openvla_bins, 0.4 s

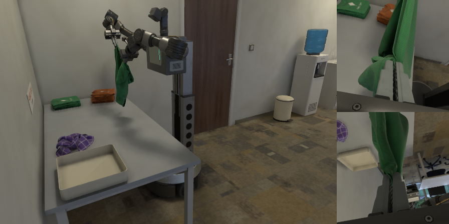R -378 -482 1625, 33 91 -26, 88 -19 44, 3. L -287 -343 1505, -40 29 87, 87 -17 46, 3. Base. Camera 1454, -2 -93 -36

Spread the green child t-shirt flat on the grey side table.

127 118 122 116 131 122 0 118 150 162 147 129 134 100 128 128 128
